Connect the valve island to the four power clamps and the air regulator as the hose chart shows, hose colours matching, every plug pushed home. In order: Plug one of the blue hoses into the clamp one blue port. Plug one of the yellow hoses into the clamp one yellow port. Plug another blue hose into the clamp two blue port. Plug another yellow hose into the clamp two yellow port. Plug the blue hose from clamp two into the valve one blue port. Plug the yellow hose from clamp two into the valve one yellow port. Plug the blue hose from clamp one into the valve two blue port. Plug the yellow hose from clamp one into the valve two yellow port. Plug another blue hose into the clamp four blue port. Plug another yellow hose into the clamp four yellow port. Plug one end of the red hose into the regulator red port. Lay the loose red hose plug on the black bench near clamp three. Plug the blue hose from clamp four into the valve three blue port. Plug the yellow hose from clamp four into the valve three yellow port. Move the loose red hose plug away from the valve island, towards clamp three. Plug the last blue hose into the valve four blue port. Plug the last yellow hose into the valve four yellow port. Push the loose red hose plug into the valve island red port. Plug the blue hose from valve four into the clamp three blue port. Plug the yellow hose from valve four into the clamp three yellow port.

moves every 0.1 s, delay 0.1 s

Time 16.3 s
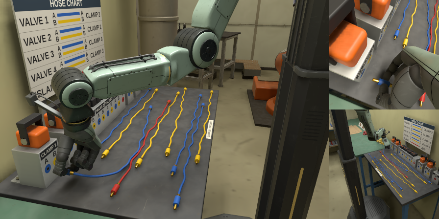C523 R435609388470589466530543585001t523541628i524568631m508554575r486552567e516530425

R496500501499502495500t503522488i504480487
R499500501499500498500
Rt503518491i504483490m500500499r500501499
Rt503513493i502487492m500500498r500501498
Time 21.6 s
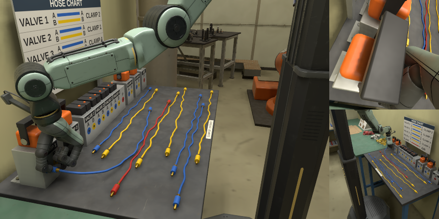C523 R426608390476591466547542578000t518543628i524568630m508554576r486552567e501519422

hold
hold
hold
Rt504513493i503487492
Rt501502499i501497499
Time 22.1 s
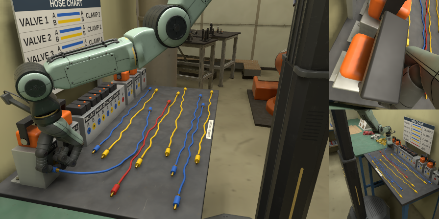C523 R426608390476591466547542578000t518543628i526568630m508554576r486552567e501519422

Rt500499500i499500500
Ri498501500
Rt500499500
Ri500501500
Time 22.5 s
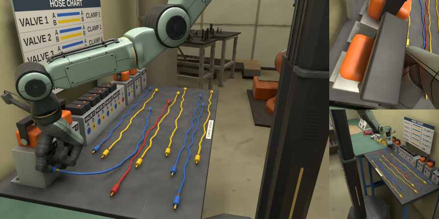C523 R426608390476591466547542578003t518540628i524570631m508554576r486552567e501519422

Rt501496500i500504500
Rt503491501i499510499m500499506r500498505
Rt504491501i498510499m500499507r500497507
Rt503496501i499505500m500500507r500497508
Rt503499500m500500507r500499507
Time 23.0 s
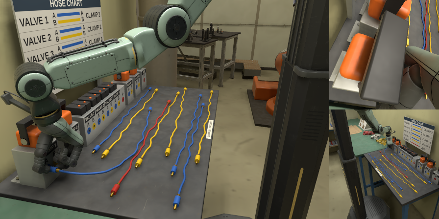C523 R426608390476591466547542578015t520532628i523580630m508553582r486548574e501519422

Ri500498500m500499506r500500505
Rt503500500m500499505
Ri500499500
Rt503500501r500500501
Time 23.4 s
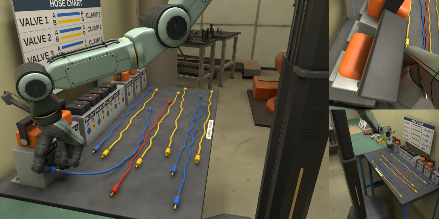C523 R426608390476591466547542578013t521533628i523578630m508553589r486548579e502519422

R501496502
R507488505
R513484508500497500500
R517487513501491500500
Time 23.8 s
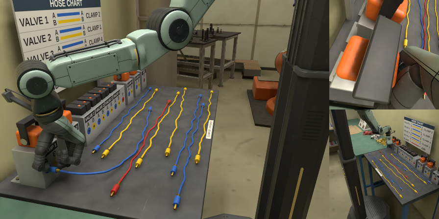C523 R429604392476591466545542579014t524533629i523578631m508553589r486548580e507524425

R521493518503484500500t499501500
R523496522505479500500t498502499
R524498525506476500500
R523499525505475500500
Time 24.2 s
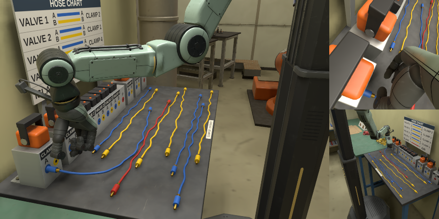C523 R438601400485593466524537590012t523534629i523578631m508553589r486548580e521535433

R520499523505475501500
R516499520505476502500
R513499517505476502500
R510500514504476503500
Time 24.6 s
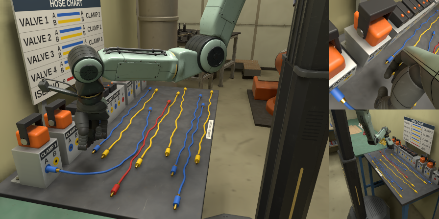C523 R446601409496595469488531594012t522535628i523578631m508553589r486548580e534541440

R508501512503476504500
R508500512503475504500
R507500513503475505500
R507500513503475505500
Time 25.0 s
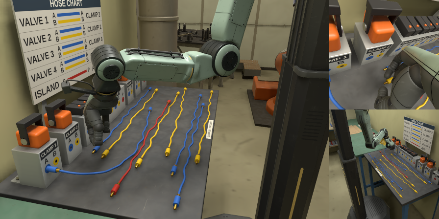C523 R450601415502596473451524584012t522535628i523578631m508553589r486548580e546545447

R506501513503475505500
R505502513503475505500
R504503513503475505500
R503505514503476505500
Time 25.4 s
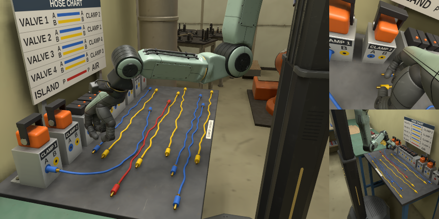C523 R453601421505598479421516559012t522535628i523578631m508553589r486548580e557547453

R502506514502476505500
R501507514500476505500
R500507513499477504500
R498508513499478504500
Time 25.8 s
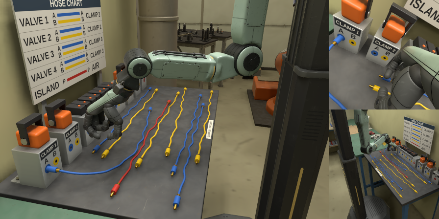C523 R453604427505598483404509526012t522535628i523578631m508553589r486548580e565547456

R497510513499479505500
R497510512499480505500
R497510512499480504500
R496508510499484504500
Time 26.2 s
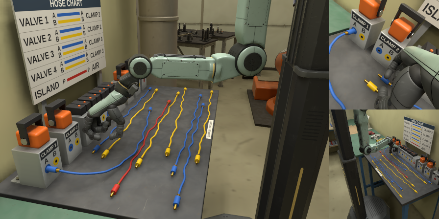C523 R452609434504599483401502489012t522535628i523578631m508553589r486548580e565547456

R497505505499492502500
hold
hold
R501500500
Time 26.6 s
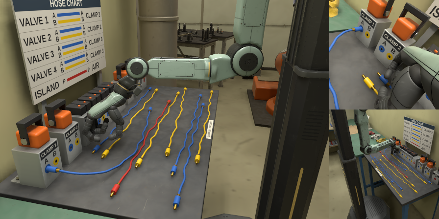C523 R451610435503598483402500482012t522535628i523578631m508553589r486548580e564547456

hold
hold
R501503496
R503508490
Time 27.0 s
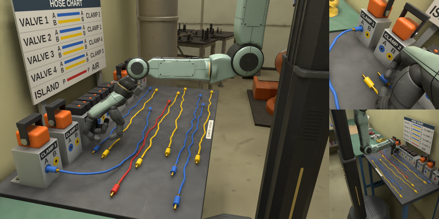C523 R451611434503598483402500482012t522535628i523578631m508553589r486548580e564547456

R503512487
R503513487500499500500
R502512491
R502512495
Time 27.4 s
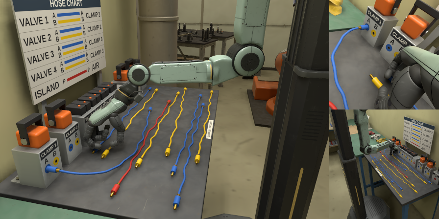C523 R453616429504598483402501481012t522535628i523578631m508553589r486548580e564547456

R501511498500500501500
R500509499
R500506500
Rt500500501
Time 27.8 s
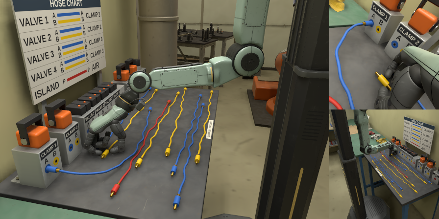C523 R453619428503598483402500481011t522535628i523578630m508553589r486548580e564547456

hold
Rt500501501i500498501
Rt500504501i500496501
hold
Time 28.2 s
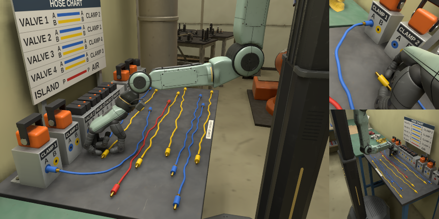C523 R453619428503598483402499481011t522535628i523577630m508553589r486548580e564547456

Ri501495500
Rt500502500i501495500
Rt500497500i500499500
Rt501504498i501495497m500500499r500500499
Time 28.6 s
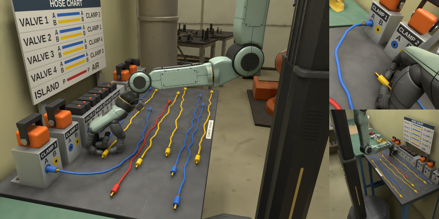C523 R453619428503598483402499481005t522539628i524572630m508553589r486548580e564547456

Rt501513494i502488493m500500496r500500496
Rt503521490i504481489
Rm500500496r500500496
Rt504520490i504481490m500500496r500500497
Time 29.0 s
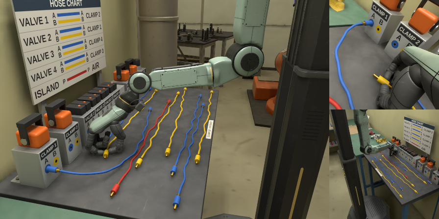C523 R453620428503599483402499481000t522542626i525569628m508553585r486548576e564547456

Rm500500496r500500497
Rm500500496r500501497
Rt504520490m500500496r500501497
hold
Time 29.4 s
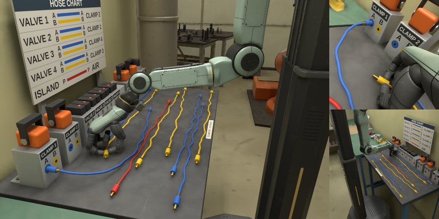C523 R453620428503598483402499481000t522542626i525569629m508553580r486549572e564547456

Rm500500497r500501497
hold
R501494500m500501498r500501497
R500484498500502499500
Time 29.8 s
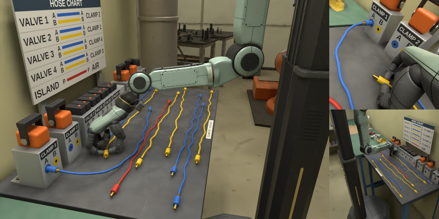C523 R453619428503598483402500481000t522542627i525569629m508553577r486550569e564547456

R498479494500508498500t503517492i503484491m500501498r500501498
R498480490500515496500t503513494i502488493m500501498r500502498
R497481487500519495500i502487493r500501499
R496481485500520496500t504516492i502485491
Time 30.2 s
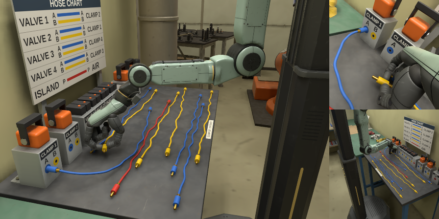C523 R452610424504598482400505502001t521542627i524569630m508554575r486552566e564547456

R496483484500521496500t505518491i504483490m500500501r500500501
R496486484499523495500t505520489i503481488
R496488485499524495500
R497492487498524495500t506522489i504479488
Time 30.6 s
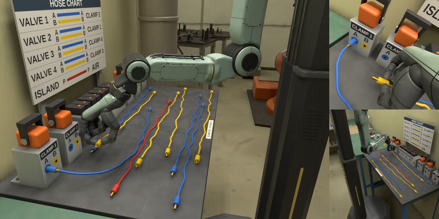C523 R450603418504598479407511536000t521542627i526568630m508554576r486552567e558547454

R498495489496525495500
R498498490495526495500
R497499489496526495500
R497500487496526495500
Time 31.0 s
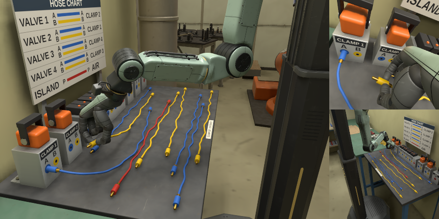C523 R450602413501596473426519564000t520542627i525568631m508554576r486552567e550546449

R497500486496526495500
R497501486496526495500
R497502486496526496500
R497504485495526497500
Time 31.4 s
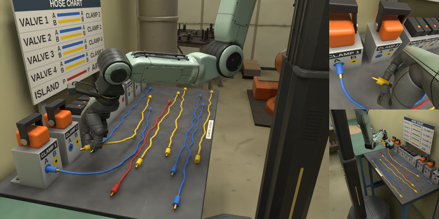C523 R448602406494594467464529589000t520542627i525568631m508554576r486552567e541543443

R497505484494525498500
R496505484494525499500
R496506484494526499500
R496506487495524499500
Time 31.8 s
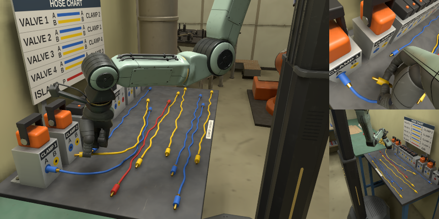C523 R446604399483591463497537593000t520543627i525568631m508554576r486552567e533540437

R495506491496520500500
R490506495497511500500
R485505500t507518491i503482489m500500499
R483505503t507517492i503483490
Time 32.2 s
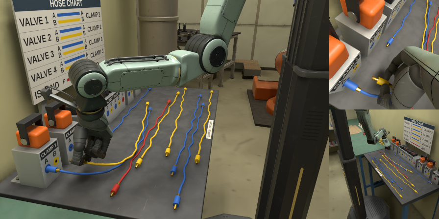C523 R442607396474589463519542589000t520543627i525568631m508554576r486552567e527537433

R485504503t508520490i504481487
R492502502t507522488i503479485m500500501
R498500501
Rt506519491i504483489m500499500
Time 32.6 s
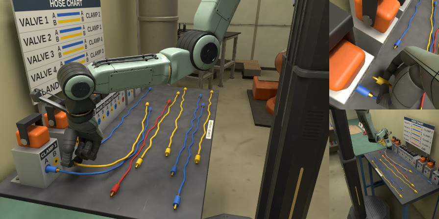C523 R437609397475589463519542589000t522542627i525568630m508554575r486552567e524536433

Rt506514494i503486492m500500498r500501498
Rt505510497i502490495
Rm500501500r500500499
Ri497489493m500500501r500499501
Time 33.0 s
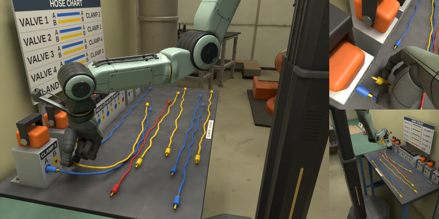C523 R437609397475589463518542589001t523541628i526568631m508554574r486553566e524536433

hold
R499500500500502499500t504511495i502490494
R498500500499504497500
R498499501499504497500
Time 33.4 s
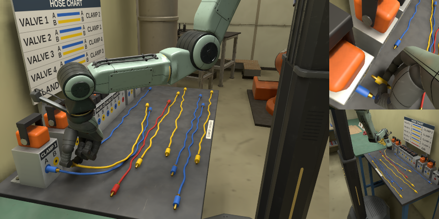C523 R437609397475590463521542588001t525541629i525568630m508554575r486552567e522535432

hold
R499499500
hold
hold
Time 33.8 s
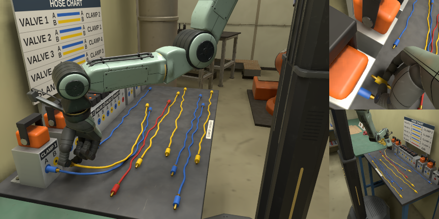C523 R436609397476590464524542588001t525541629i525568630m508554575r486552567e521534432

hold
hold
hold
R501500501500497501500
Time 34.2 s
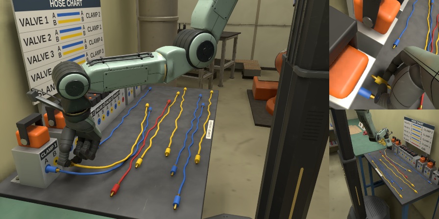C523 R436609397476590464524542588001t525541629i525568630m508554575r486552567e521534432

R501499501500495502500
R502498501501494502500
R502499500501495502500t501512495i501491496m500500501
R501500500500497501500
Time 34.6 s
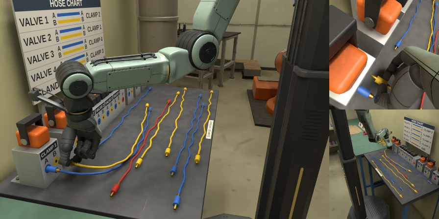C523 R437608397476590462516542589001t525541629i525568630m508554575r486552567e524536433

hold
Ri502491495
hold
hold
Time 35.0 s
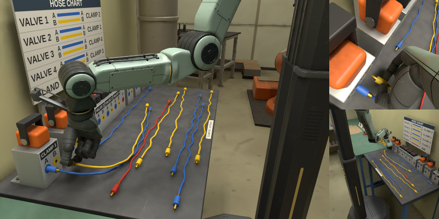C523 R437608397476589462514542590001t525542629i525568631m508554576r486552567e524536433

R498498501
R496497501500501501500
R495498501
R495500501
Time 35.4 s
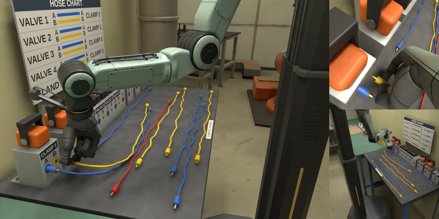C523 R436607398475589462515542590001t524542629i525568631m508554576r486552567e523536433

R495500502
R496500502
R496499501
R496499500t502512494i502489494
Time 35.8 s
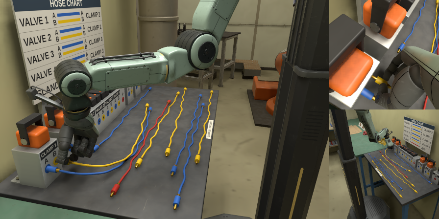C523 R434608398476589462515542590001t524542629i525568631m508554576r486552567e522535433

R496499500t502514493i502487492
Rt503516491i503485490
Rt504518490i504483489
Rt504520489i504481488
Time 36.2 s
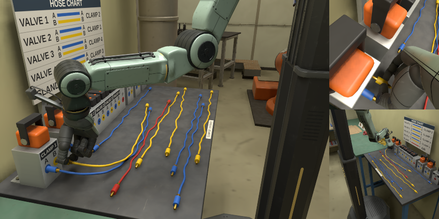C523 R434608398475589462515542590000t523542628i524568631m508554576r486552567e522535433

R497499500t504522487i505479486
R500499500
R503500499t504523487i505478486
R506500498
